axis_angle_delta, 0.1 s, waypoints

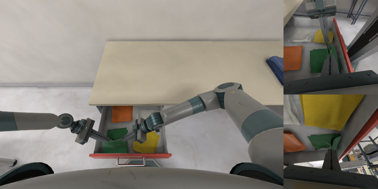R 313 106 770, -17 70 -70, -97 0 23, 3. L 305 210 775, -18 -68 -71, -97 1 24, 3. Base. Head 0 55. Camera 127 2 1511, 57 0 -82, 0 -100 0

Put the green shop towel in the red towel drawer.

right position: 2.5 0.2 -1.9; rotation: -0.07 -1.00 -0.07 1.9; gripper: 0.0
left position: 2.2 0.2 -1.9; rotation: 0.23 0.97 0.00 1.8; gripper: 0.0
base: 0.0 0.0 0.0
head: -0.4 -0.2
